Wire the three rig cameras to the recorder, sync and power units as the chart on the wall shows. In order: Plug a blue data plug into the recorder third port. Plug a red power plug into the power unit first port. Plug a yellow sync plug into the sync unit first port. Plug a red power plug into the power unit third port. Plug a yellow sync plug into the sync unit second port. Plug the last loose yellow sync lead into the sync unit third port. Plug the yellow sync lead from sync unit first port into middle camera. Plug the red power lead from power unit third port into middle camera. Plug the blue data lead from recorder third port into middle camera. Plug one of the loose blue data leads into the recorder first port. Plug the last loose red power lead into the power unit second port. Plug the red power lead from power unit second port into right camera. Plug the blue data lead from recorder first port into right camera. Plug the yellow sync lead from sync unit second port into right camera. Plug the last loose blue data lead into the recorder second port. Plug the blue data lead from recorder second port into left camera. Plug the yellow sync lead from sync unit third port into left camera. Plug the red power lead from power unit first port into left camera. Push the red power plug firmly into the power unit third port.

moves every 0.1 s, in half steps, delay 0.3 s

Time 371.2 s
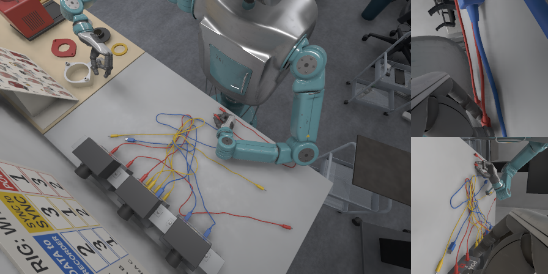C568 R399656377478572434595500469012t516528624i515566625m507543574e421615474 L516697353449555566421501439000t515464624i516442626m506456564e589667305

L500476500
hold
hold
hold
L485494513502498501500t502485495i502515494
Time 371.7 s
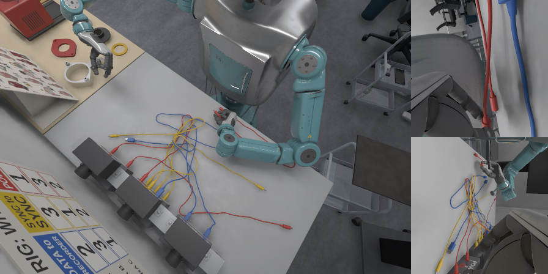C568 R399656377478572434595500469012t516528624i515566625m507543574e421615474 L516689353449555566421500439001t515465624i516443626m506455563e589665303

L467486528500494500500
L447478546500488500500i503516494e456510504
L431474556500484500500t502484495
L420474557500482500500
L411472553500478500500t503481493i503519492
L404474543500470500500t503478491i504523490
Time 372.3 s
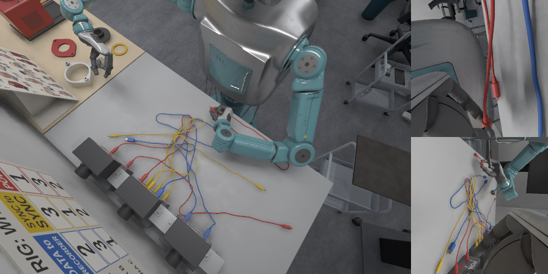C568 R399656377478572434595500469012t516528624i515566625m507543574e421615474 L510687358446554564424500435001t515465624i516443625m506455563e584666304

L400478532500462500500t504475489i505526488
L399484516500454500500t504472488i506529486
L398488496500446500500t504470485i506531483
L403496472500442500500t505468484i507533482
L409502450499440502500
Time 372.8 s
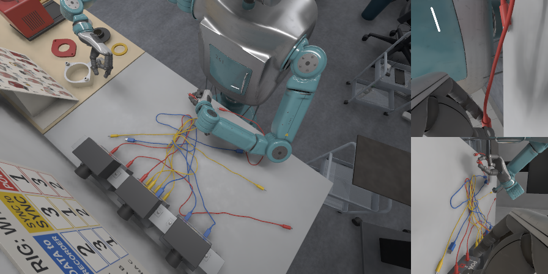C568 R399656377478572434595500469012t516528624i515566625m507543574e421615474 L485680371433555549441501419000t515464624i516443626m506455563e566670309

L418506435499438502500
L427510425500436500500
L433516422500434500500
L436518421500434500500
L438520420498434499500
